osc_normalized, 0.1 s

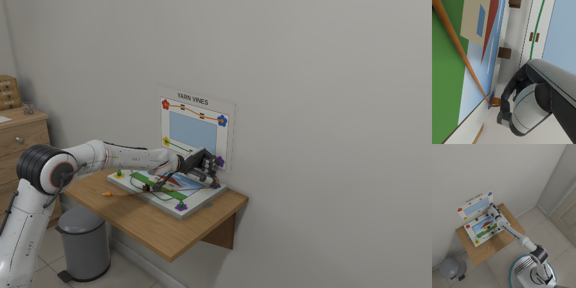R 865 -12 50, 54 -67 -51, 80 59 7, 0, tips 22 57 153, 27 76 157, 9 63 96, -14 59 85, -31 58 78. Base. Camera -66 -666 690, 75 54 -39, 60 -80 4

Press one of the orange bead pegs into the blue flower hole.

[0.000, 0.000, 0.000, 0.000, 0.000, 0.000, 1.00, 0.002, 0.000, -0.006, 0.000, 0.000, 0.000, 0.000, 0.000, 0.000, 0.000, 0.000, 0.000, 0.000, 0.000, 0.000, 0.000, 0.000, 0.000]
